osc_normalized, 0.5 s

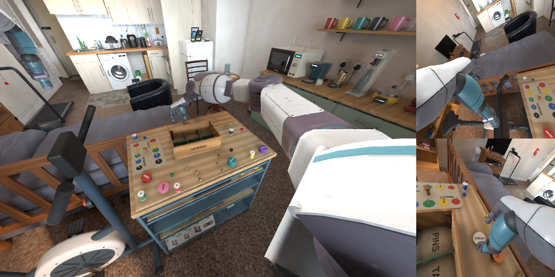R 886 -516 97, -6 12 -99, 91 41 0, 39, tips 21 16 153, 22 97 155, 9 54 92. L 832 -41 491, 0 0 -100, -100 0 0, 119, tips 22 14 152, 30 -130 154, 6 -130 154. Camera 180 -62 620, 52 -56 -64, -73 -68 0

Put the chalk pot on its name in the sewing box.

[0.012, -0.003, -0.123, 0.020, 0.010, -0.141, 0.41, 0.000, 0.017, -0.002, -0.003, 0.003, -0.003, 0.000, 0.000, 0.000, 0.000, 0.001, 0.000, 0.000, 0.000, 0.000, -1.00, 0.000, 0.000, 0.000, 0.000, 0.000, 0.000, 0.000, 0.000, 0.000]
